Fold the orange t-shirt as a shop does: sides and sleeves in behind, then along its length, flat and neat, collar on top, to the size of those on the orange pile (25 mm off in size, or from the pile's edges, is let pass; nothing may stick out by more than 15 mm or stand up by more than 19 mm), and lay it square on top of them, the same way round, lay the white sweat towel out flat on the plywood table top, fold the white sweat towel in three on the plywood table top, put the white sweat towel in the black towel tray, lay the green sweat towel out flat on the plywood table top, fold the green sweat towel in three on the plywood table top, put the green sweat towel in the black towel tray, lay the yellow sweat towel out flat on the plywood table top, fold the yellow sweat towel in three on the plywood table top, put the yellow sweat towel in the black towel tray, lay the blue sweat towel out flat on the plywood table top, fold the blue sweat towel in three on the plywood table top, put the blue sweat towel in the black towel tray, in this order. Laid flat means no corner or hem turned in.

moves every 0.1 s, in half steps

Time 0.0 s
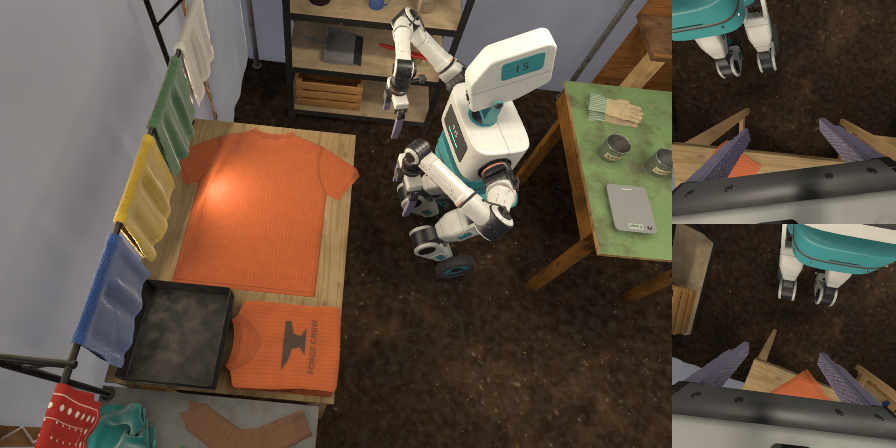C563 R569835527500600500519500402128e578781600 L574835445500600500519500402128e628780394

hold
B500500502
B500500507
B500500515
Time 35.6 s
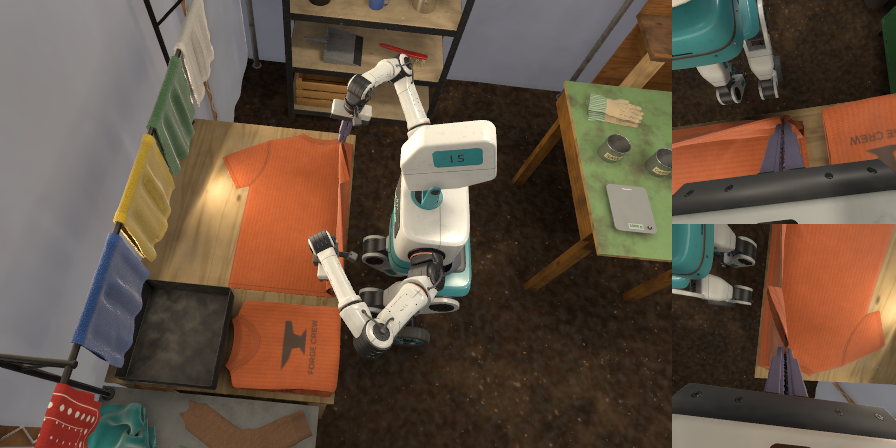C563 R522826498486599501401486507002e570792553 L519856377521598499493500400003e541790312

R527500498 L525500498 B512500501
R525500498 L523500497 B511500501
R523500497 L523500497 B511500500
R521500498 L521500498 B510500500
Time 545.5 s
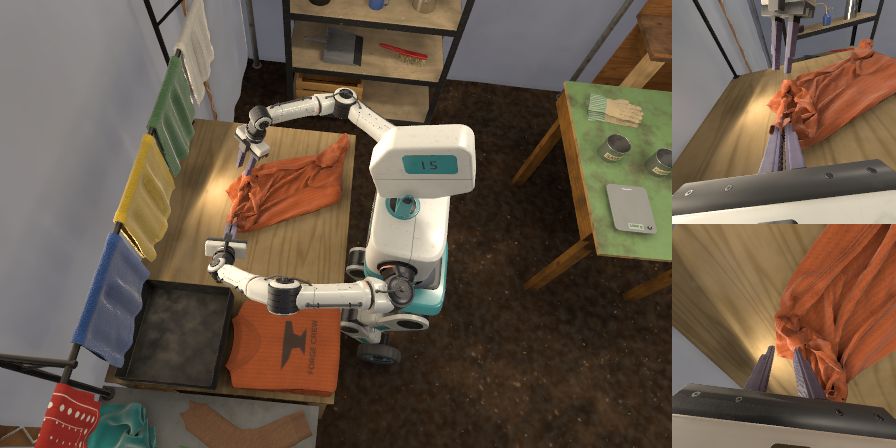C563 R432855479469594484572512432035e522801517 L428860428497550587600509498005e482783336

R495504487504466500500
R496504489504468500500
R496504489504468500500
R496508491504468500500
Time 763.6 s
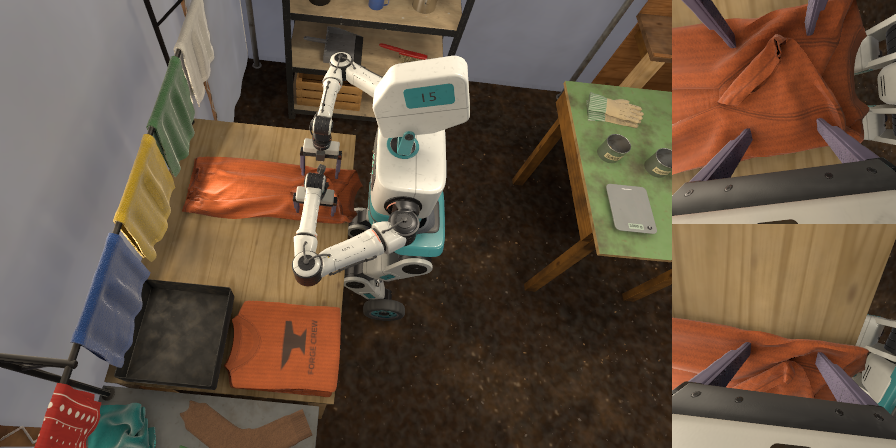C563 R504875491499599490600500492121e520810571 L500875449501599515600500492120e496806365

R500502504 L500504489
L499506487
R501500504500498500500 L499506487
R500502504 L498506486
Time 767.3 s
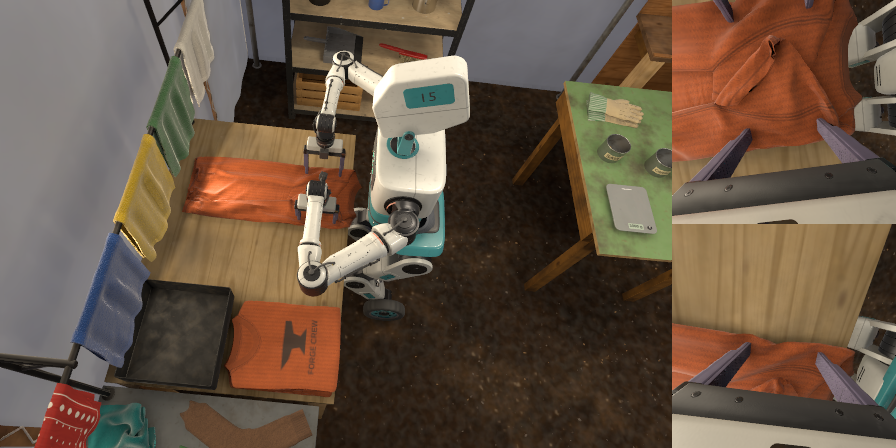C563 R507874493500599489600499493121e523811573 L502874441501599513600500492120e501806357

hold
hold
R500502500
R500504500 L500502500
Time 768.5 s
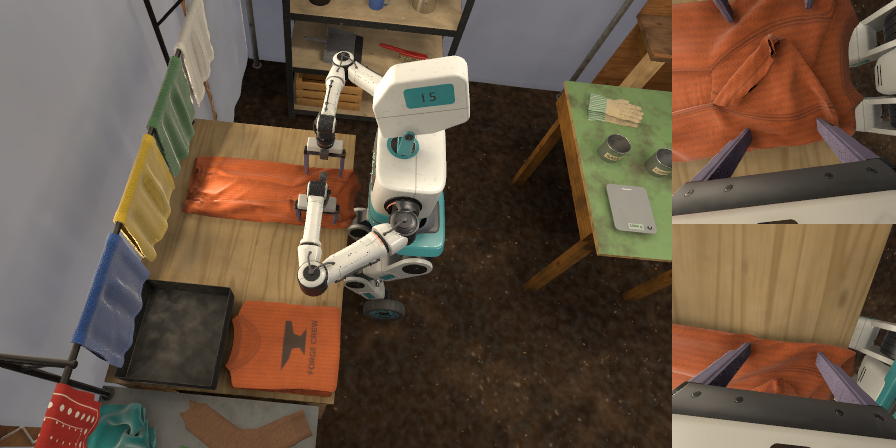C563 R507875493500599490600500492121e523811573 L502875441501599513600500492120e501806357

R508502499 L511504500
R510502498 L513504499
R511502500 L514504498
R509504501 L514504498
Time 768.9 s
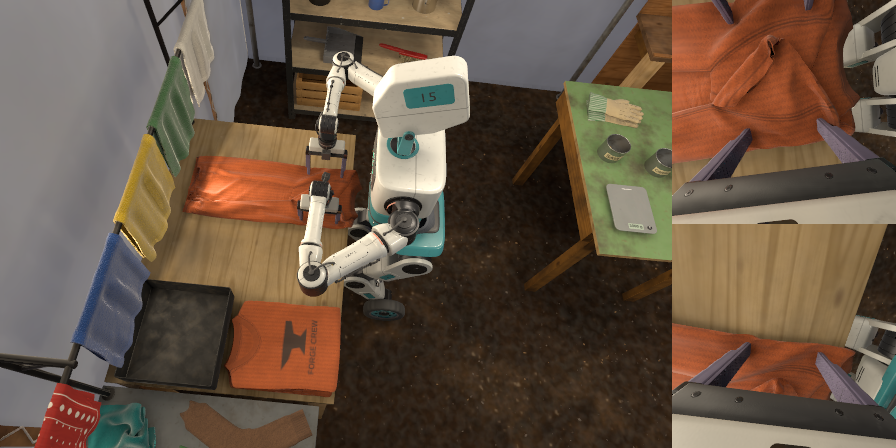C563 R509875493500599489600500493121e523811573 L504875441501599514600500492120e501806357

R508504499 L514504498
R510502498 L514504498499500498500
R511504500 L514504498
R509504501 L514504498
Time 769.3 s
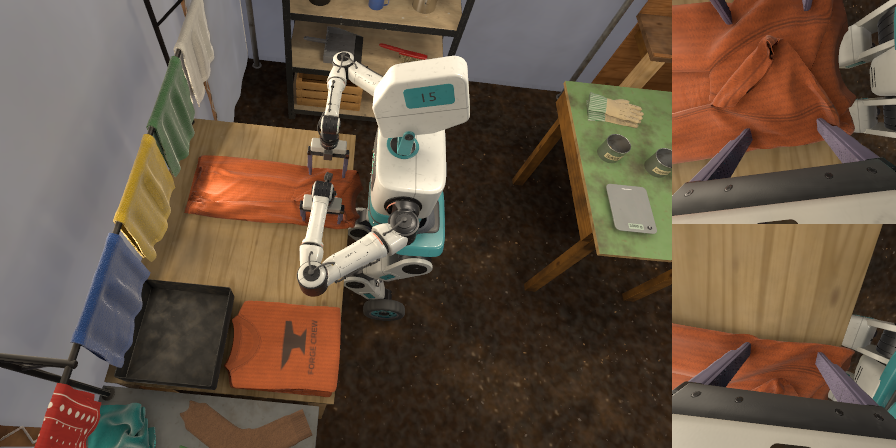C563 R511875492500599489600500493121e523811574 L507875441501599513600500493120e501806357

R509504501 L513506499
R511504500 L512504497
R511502500 L514504497
R509504501 L514506498
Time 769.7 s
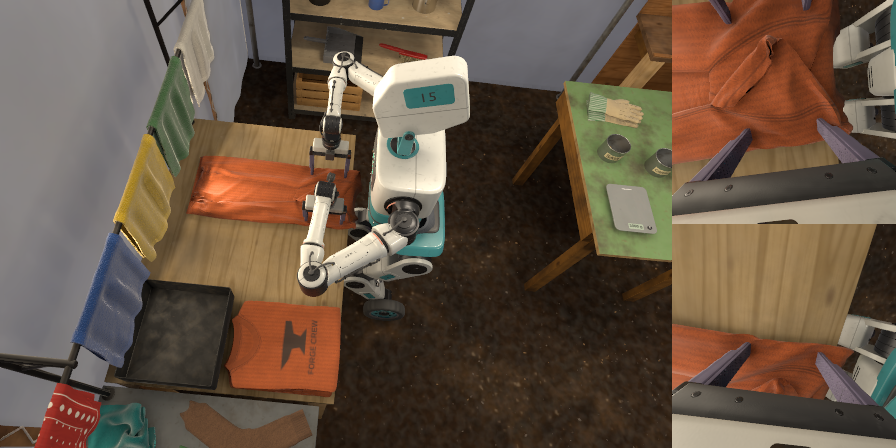C563 R513875492500599489600500493121e523812574 L509875441501599513600500492120e501807357

R508504499 L514504498
R508502499 L514504498
R508502499 L512506497
hold
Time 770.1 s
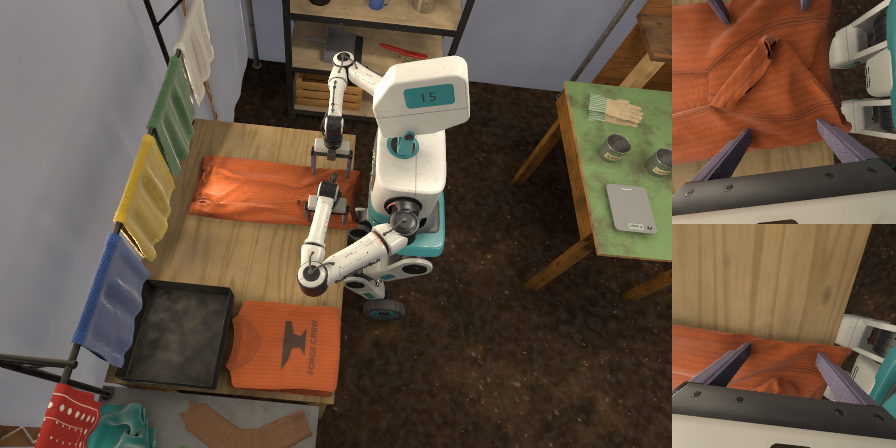C563 R514875492500599489600499493121e523812574 L511875441501599513600500492120e501807357

hold
hold
R500492500500500500497 L502494499
R497478499500500500494 L500480500
R494466496 L496468501
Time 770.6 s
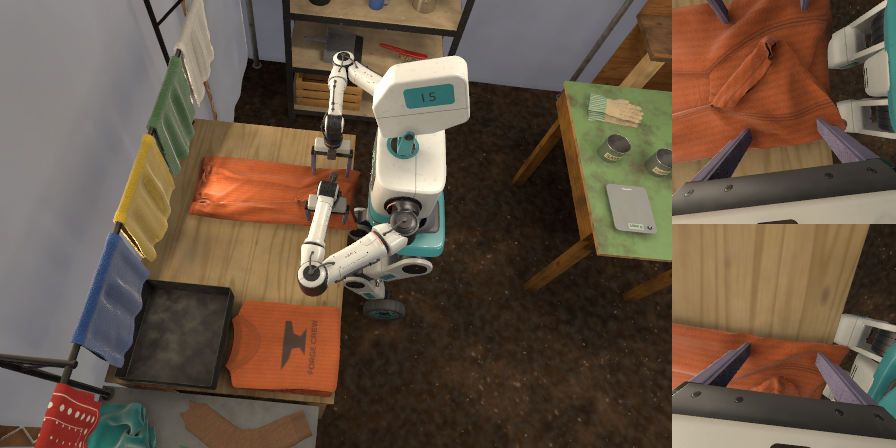C563 R514873492500599489600499493121e523811574 L511873441501599513600500492120e500806357

R493462494500500500490 L494462500
R493460494 L494460500
R494460496 L494460500502500499500
R494464496 L496466500
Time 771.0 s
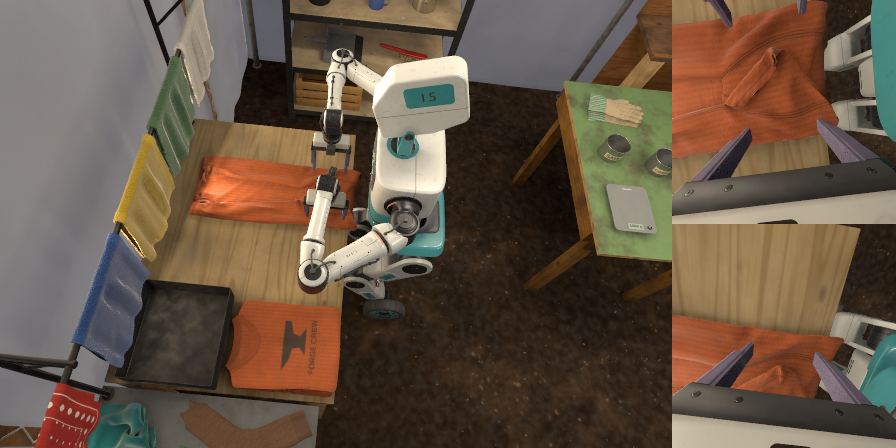C563 R513864491500599489600500493111e521806572 L510865441501599514600500492120e500801357

R496472495501500502500 L497474499
R499486498 L498484501
R500496500
hold
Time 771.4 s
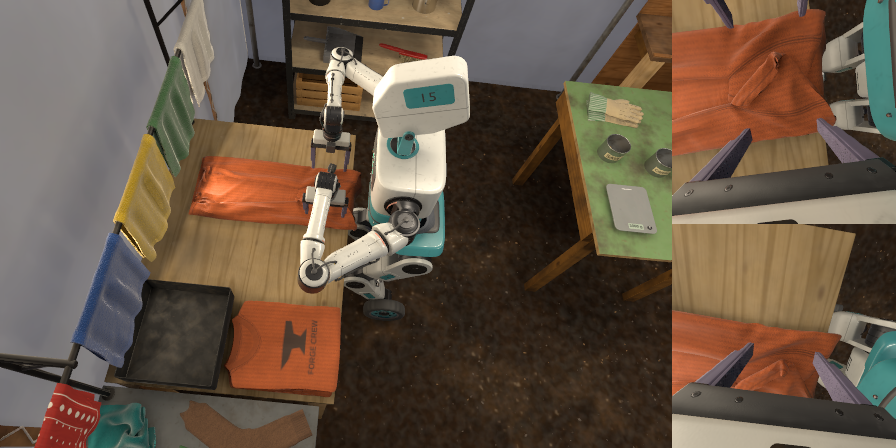C563 R512861490499599490600500493111e520804571 L509861441502599514600500492120e501800357

hold
hold
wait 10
R496500489500500500487 L497498499500500500497
R490500480500500500470 L492494497
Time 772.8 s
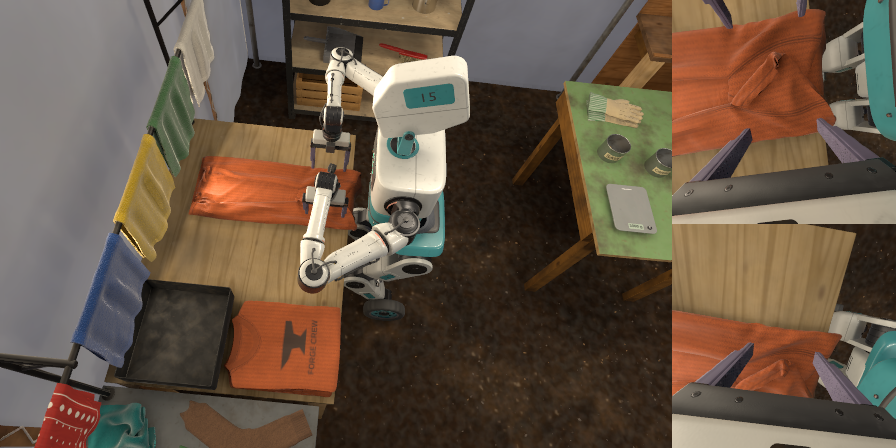C563 R512861489499599490600500493111e519804571 L509861441502599514600499492120e501800357

R488500475 L489492494497498499500
R488500475500500500460 L487492494497498499492
R488500475500500500460 L485492495498498501500
R487502473500502500460 L485490495498498501496
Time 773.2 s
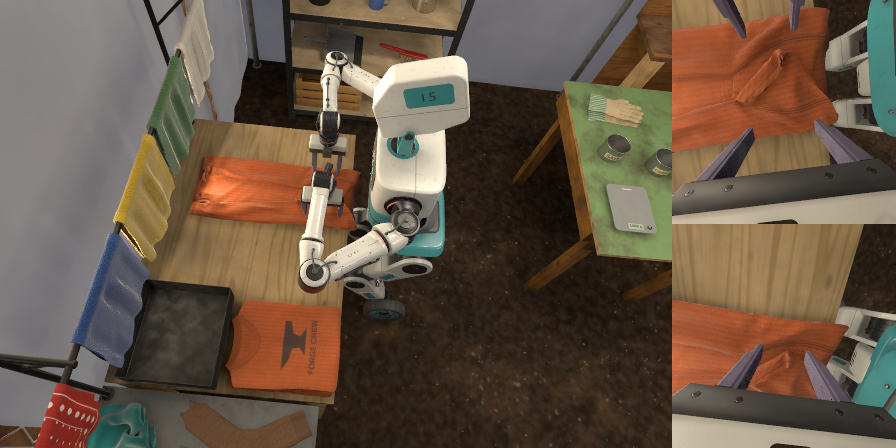C563 R509861484499599490600500493069e514804565 L506859440502599513600499494111e501799356

R489502472500500500470 L481490495498498501500
R490500476499500498467 L478490494498498501496
R491500478 L475490493
R493502481498500501482 L474490493498498501494
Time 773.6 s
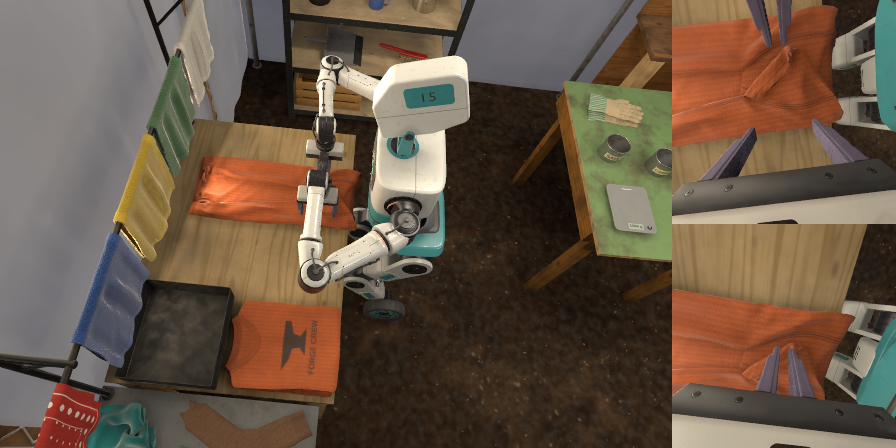C563 R507861479500599490600499492015e510805560 L502857438501599512600499495103e501797356

R497504486 L470490495496498501500
R498508490 L468490496496496500494
R499522492500500500500 L465490495494494500500e495486509
R501534493 L461490494494492500494e495484509
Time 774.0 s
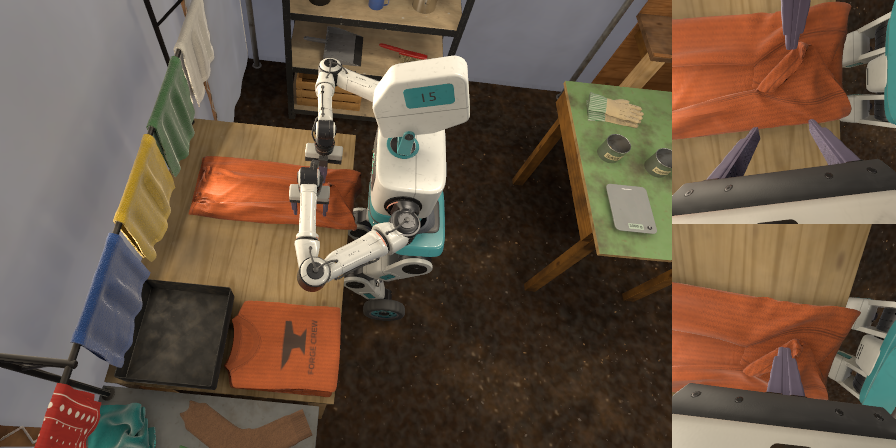C563 R506863476500599490600500492000e509806558 L495855437501600508600499498091e500796357

R505538496 L457490496494492502500
R508534499 L457492496496492501495
R514524498 L458492498498492501500
R521516498 L461494499500492500496
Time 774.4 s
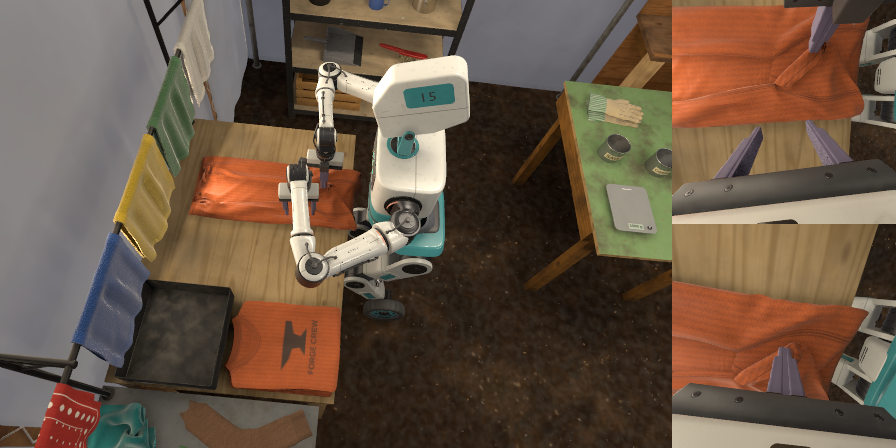C563 R508870475500599490600500492000e510810557 L486853436501600505600499504080e499794359

R526512500 L461494501501492502500
R526510500 L463496500501492502500
R517508500 L465498499503492501500
R511506500e499496498 L467500498504492500496
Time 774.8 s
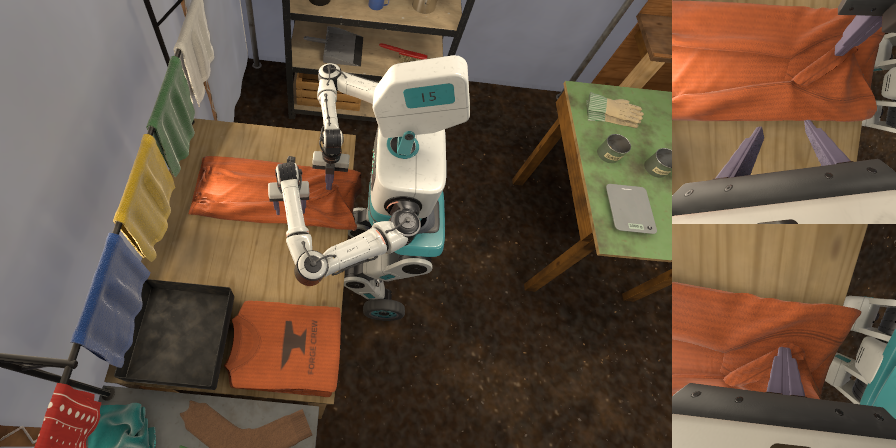C563 R513873475499599489600500492000e510812557 L478852436500600506599500510076e499794360

R506506500 L470500499504492500500
R504506500 L474500500503494501500
R504506499 L477500501503494501500
R502504499 L478500500503494501500
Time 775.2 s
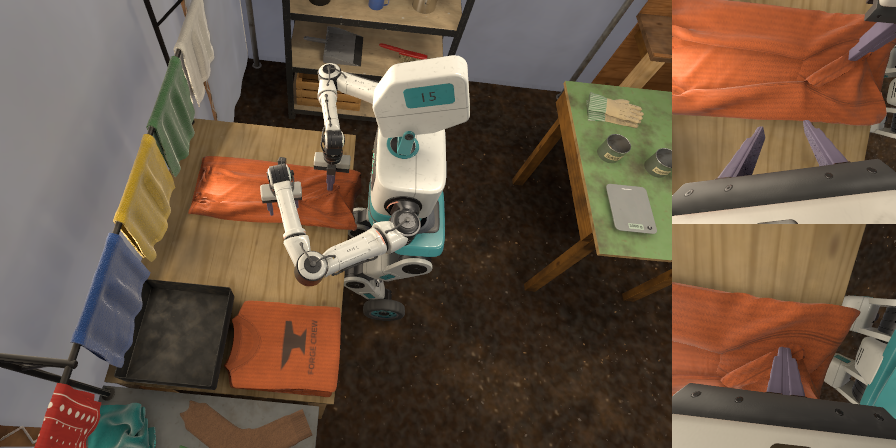C563 R514874475499599489600500492000e510811557 L472852436499600509599499515072e499795360

L487500499
L496500500501500502497
L500500500501500502497
hold
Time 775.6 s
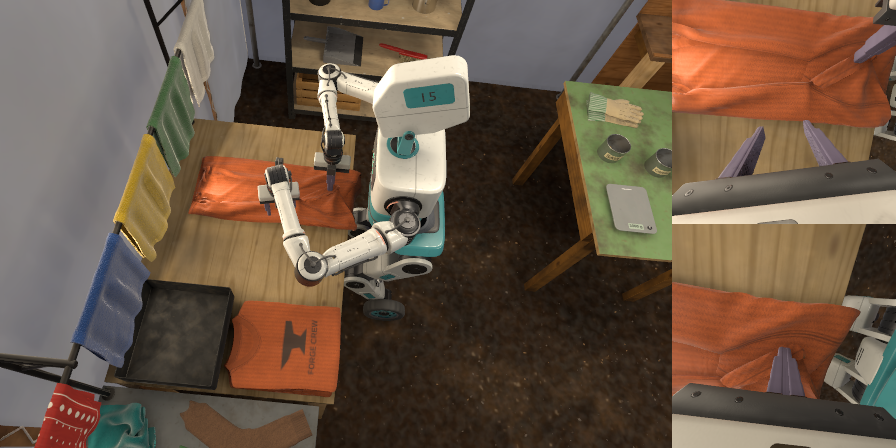C563 R514874475499599489600500492000e510811557 L470852436498599510599500517069e499795360

hold
hold
R501482502500500500510 L487498501502496499500
R499460503500500500509 L472496500504492500494
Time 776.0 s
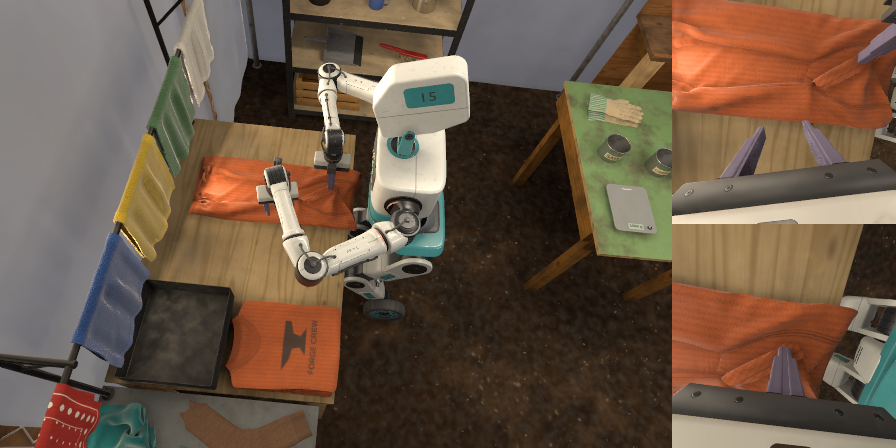C563 R514871475499599489600500492000e510811557 L468851436498599511598500519063e499795360

R497448503 L465494499507490501500
R496448506500500500511 L463494500507490501497
R492458507500502500500 L463496500507488501500
R489468509498504501505 L464498502508488503500
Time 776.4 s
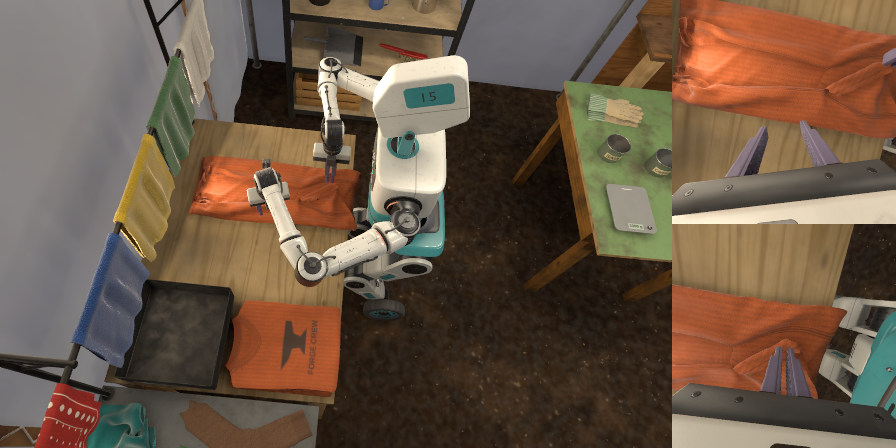C563 R513861477499599489600500491013e510805558 L460850436496599516596499527060e499796360

R486476512496508501500 L464500502508490503500
R478480515496512501503 L464500502508492503500
R467484520494516502500 L464500502508492503500
R456484524494516502504 L465500499509490505496
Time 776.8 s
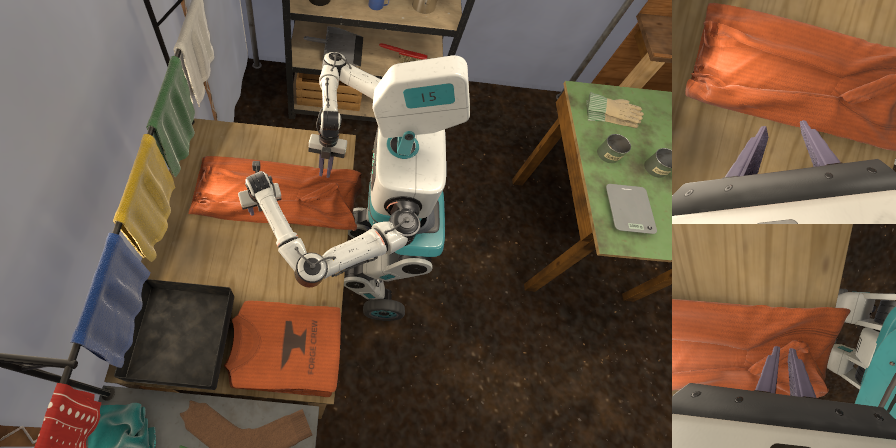C563 R507857480496599486598501482020e513803563 L452850436493597522594500533060e499797360

R446484531494516502500 L466500501509490505500
R436484534494516502503 L466502501506490504495
R426486536493518503500 L464502502508490503500
R419488539493518503503 L464502502509490505500
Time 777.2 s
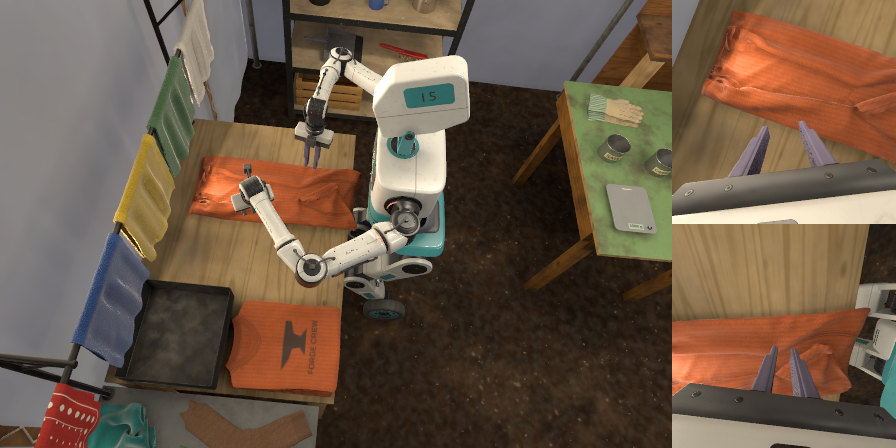C563 R492854488493598481595501469026e518803570 L445851436488596527591500540055e499798360

R411488542494518502500 L466502501509490505500
R407488542495518504504e512494513 L466502501509488505497
R402492542493518505500e507496508 L464502502509488505500
R402494540493518505504e500500500 L462502502510488504500
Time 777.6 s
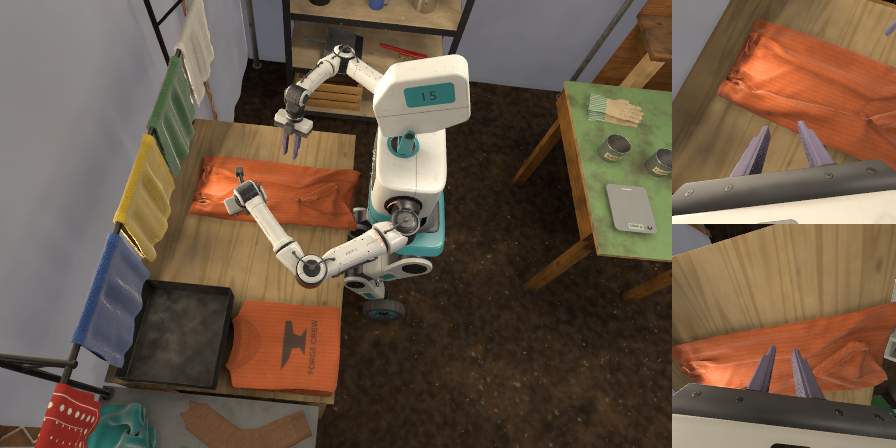C563 R472851497489597478590501457034e521803573 L437851437482593531588501548052e499799360

R403496537493520503500e493504492 L460504501510490504500
R405494532493520505500e489500489 L460502501509490505500
R409498526491518506500e485502484 L458502502509488505500
R414498522490518508503e488504487 L456502503509488507496
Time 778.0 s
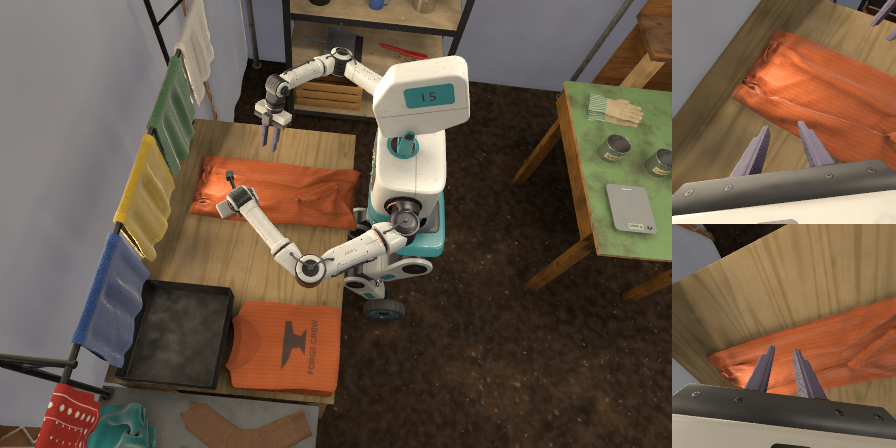C563 R451851504483595473583499445037e518803570 L428852437476590536583500555052e498802361

R419502518490520513500 L453504502510488509500
R421504517487520516500 L453508502511486511495e500508500
R422508516485520517500 L453510502511486511500e500506500
R424512515487520516500 L452512500511486511500
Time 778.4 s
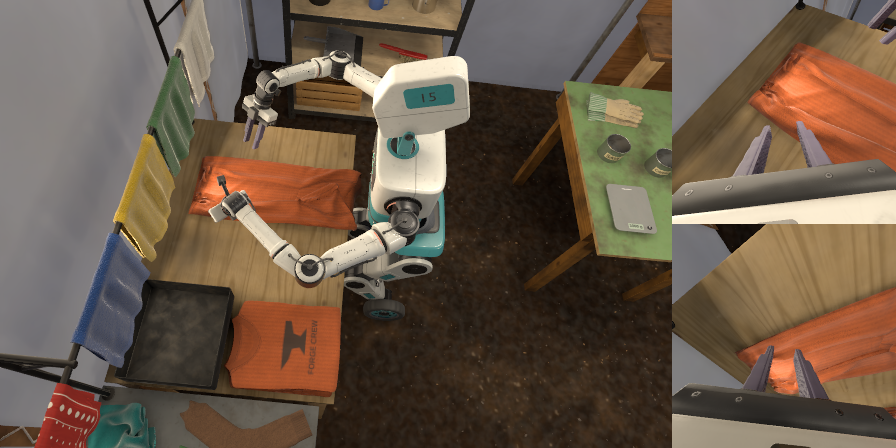C563 R434852508469590468574502433037e517806569 L418853437466585540577501563047e498803362

R427512512487518516500 L453514502511488511500
R429514511487518516503 L452514500510488509500
R432516512487518516500 L453514502510488509500
R435516511489516515504 L456514503510490509497
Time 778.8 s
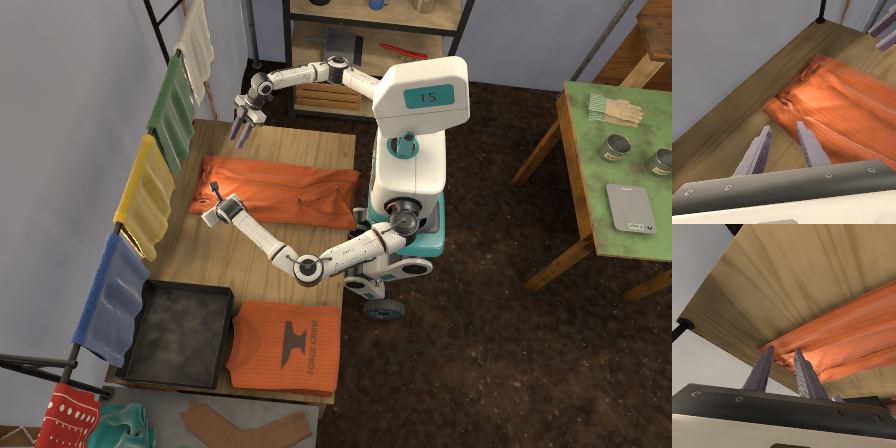C563 R419855510455582465564502423037e516811567 L407857437457579543571501570047e497807364

R438516508488514513500e492516486 L458514502510490509500
R440518507490514513500e491512484 L459514499507490508496
R445518507490514513500 L461512501507490508500
R450518505491512510500 L464514502507492508500
